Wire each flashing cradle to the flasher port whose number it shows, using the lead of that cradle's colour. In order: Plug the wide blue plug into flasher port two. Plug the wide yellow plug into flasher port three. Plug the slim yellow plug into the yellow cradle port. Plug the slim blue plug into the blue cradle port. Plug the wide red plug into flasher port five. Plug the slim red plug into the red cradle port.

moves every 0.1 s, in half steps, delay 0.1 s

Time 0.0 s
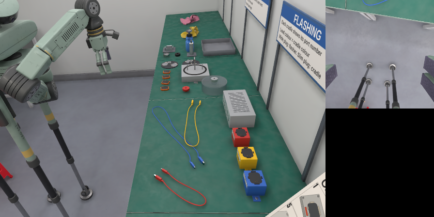C534 R432604491508599507509506401120e377584423

hold
B503498500
B512494500
B524488500
B535482500
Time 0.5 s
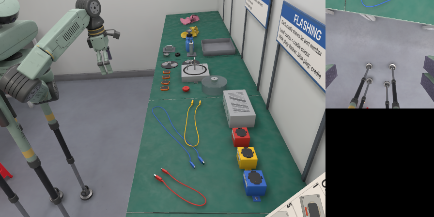C534 R436604488508599507509506401120e382584421

B544478500
B552474500
B555472500
B558470501
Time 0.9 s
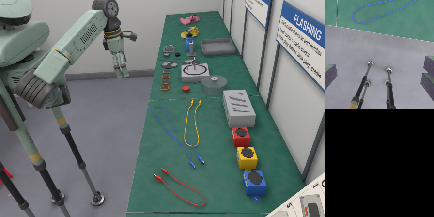C534 R457604477508599507509506401120e402584409

B556472501
B552474500
B546477500
B538480500
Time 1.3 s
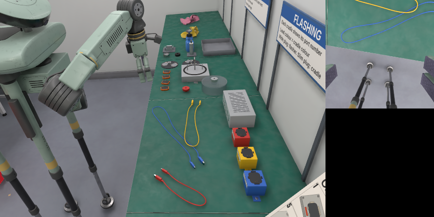C534 R479604465507599507509506401120e424584398

B527486500
B514493500
hold
hold
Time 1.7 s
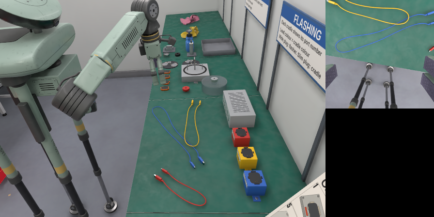C534 R487604461507599507509506401120e432584393

hold
hold
hold
hold
hold
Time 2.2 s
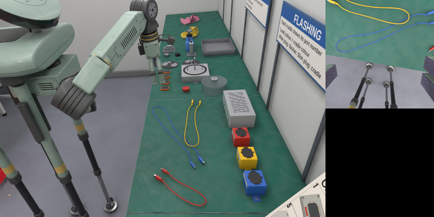C534 R486604461508599507509506401120e431584394

R500500503
R498502507506500500500
R494504515510500502500e496504495
R494506524515498503500e492504494
R490506532522498505500e489508491
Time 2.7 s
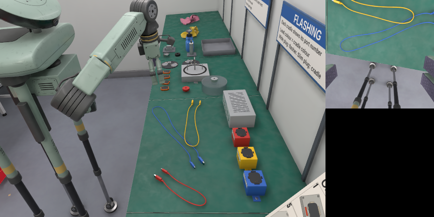C534 R486605464506599513510513401120e431584393

R487504540528500505500e487512487
R484500550535500507500e484514487
R481496558540502508500e482516484
R479488562547504510500e479520481
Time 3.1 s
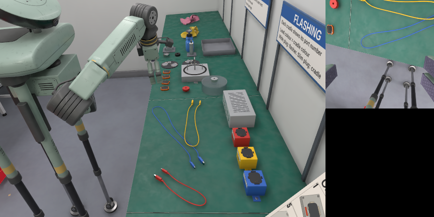C534 R482605474502593537508536407120e428587390

R479476565552506512500e478522480
R481464568557510515500e475526479
R483450567561512517500e472528479
R488434560565516519500e468530477
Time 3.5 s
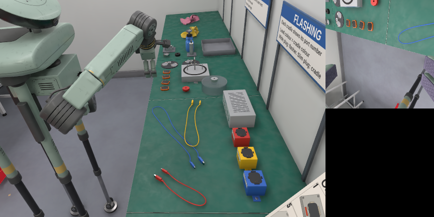C534 R478598488497571570497570429120e422591386

R494420549570522522500e466532479
R505406537574526526500e462536477
R520398517574530529500e461536478
R534392497575536534500e456538479
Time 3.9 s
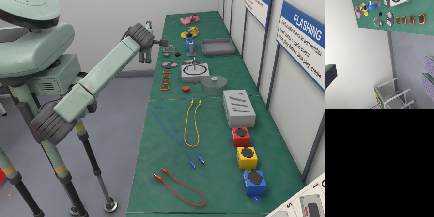C534 R479579497504528596473593474120e415597382

R548396473576540538500e455540480
R561406449574542542500e453540482
R572422430574544548500e456540485
R576444423569542554500e461534488
